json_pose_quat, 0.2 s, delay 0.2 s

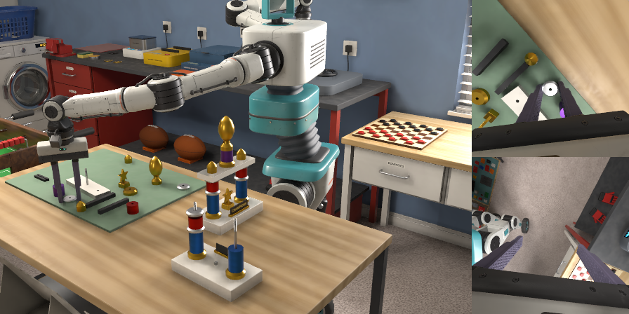R 138 -507 1093, 0 0 -100, 0 -100 0, 128. L 473 605 882, 0 0 -100, 75 66 0, 37. Base. Camera -508 1646 1506, 38 -85 -35, -92 -40 -1
{"right": {"position": [0.138, -0.507, 1.093], "rotation": [0.000, 1.000, 0.000, 0.000], "gripper": 0.128}, "left": {"position": [0.473, 0.605, 0.882], "rotation": [0.001, 0.413, 0.911, -0.001], "gripper": 0.037}, "base": [0.000, 0.000, 0.000]}

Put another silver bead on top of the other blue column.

{"right": {"position": [0.138, -0.506, 1.093]}, "left": {"position": [0.447, 0.614, 0.923], "gripper": 0.027}}
